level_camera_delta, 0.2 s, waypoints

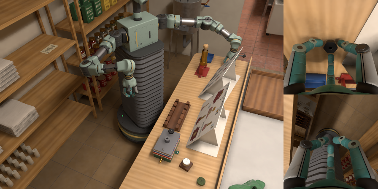R -132 1096 1225, 0 100 0, -87 0 49, 14, tips 0 -15 147, 13 8 147, -13 8 146. L 697 1252 1721, 0 100 0, 16 0 -99, 43, tips 0 28 147, 26 -15 146, -26 -15 146. Base. Camera 1278, -4 67 74, 100 5 0

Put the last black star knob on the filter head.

R500500500500500500501t500500500i500500500m500500500 L500506500500500500480t500490500i490506500m510506500 B500500500
